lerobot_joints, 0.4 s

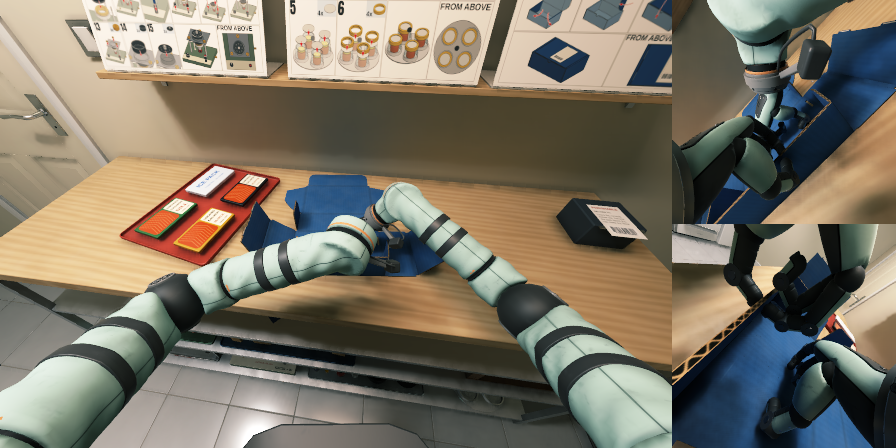R joints 56 26 -36 76 96 -86 -15, 544 -44 1, 1 1 -100, 19 98 1, 29, tips 13 11 90, 13 69 91, 5 36 62. L joints 62 17 -55 104 66 -126 117, 470 -36 54, 1 -1 -100, -100 4 -1, 0, tips 14 -30 88, 16 -45 86, 5 -38 52. Torso joints 244. Base. Head 0 39. Camera 142 -1 512, 70 -1 -72, -1 -100 0
{"right_j1.pos": 55.5, "right_j2.pos": 26.1, "right_j3.pos": -35.7, "right_j4.pos": 76.0, "right_j5.pos": 96.4, "right_j6.pos": -85.5, "right_j7.pos": -15.3, "right_grip.pos": 36, "right_thumb_x.pos": 13.4, "right_thumb_y.pos": 11.1, "right_thumb_z.pos": 90.4, "right_index_x.pos": 12.8, "right_index_y.pos": 68.7, "right_index_z.pos": 91.2, "right_middle_x.pos": 5.5, "right_middle_y.pos": 36.4, "right_middle_z.pos": 62.0, "left_j1.pos": 62.5, "left_j2.pos": 17.4, "left_j3.pos": -55.1, "left_j4.pos": 104.3, "left_j5.pos": 66.1, "left_j6.pos": -126.0, "left_j7.pos": 117.1, "left_grip.pos": 0, "left_thumb_x.pos": 14.2, "left_thumb_y.pos": -29.7, "left_thumb_z.pos": 88.0, "left_index_x.pos": 16.5, "left_index_y.pos": -45.2, "left_index_z.pos": 86.4, "left_middle_x.pos": 5.4, "left_middle_y.pos": -38.1, "left_middle_z.pos": 51.9, "t1.pos": 244.4, "forward.pos": 0.0, "left.pos": 0.0, "turn_left.pos": 0.0, "pan.pos": -0.4, "tilt.pos": 38.5}

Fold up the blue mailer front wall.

{"right_j1.pos": 55.0, "right_j2.pos": 25.8, "right_j3.pos": -35.7, "right_j4.pos": 75.3, "right_j5.pos": 95.9, "right_j6.pos": -85.0, "right_j7.pos": -16.2, "right_grip.pos": 36, "right_thumb_x.pos": 15.4, "right_thumb_y.pos": 9.3, "right_thumb_z.pos": 90.3, "right_index_x.pos": 12.8, "right_index_y.pos": 66.5, "right_index_z.pos": 91.4, "right_middle_x.pos": 5.5, "right_middle_y.pos": 36.4, "right_middle_z.pos": 62.1, "left_j1.pos": 62.5, "left_j2.pos": 17.1, "left_j3.pos": -54.8, "left_j4.pos": 103.7, "left_j5.pos": 66.7, "left_j6.pos": -126.6, "left_j7.pos": 117.7, "left_grip.pos": 0, "left_thumb_x.pos": 16.6, "left_thumb_y.pos": -43.9, "left_thumb_z.pos": 82.9, "left_index_x.pos": 17.6, "left_index_y.pos": -37.1, "left_index_z.pos": 84.8, "left_middle_x.pos": 5.5, "left_middle_y.pos": -37.8, "left_middle_z.pos": 52.1, "t1.pos": 243.8, "forward.pos": 0.0, "left.pos": 0.0, "turn_left.pos": 0.0, "pan.pos": -0.4, "tilt.pos": 38.6}
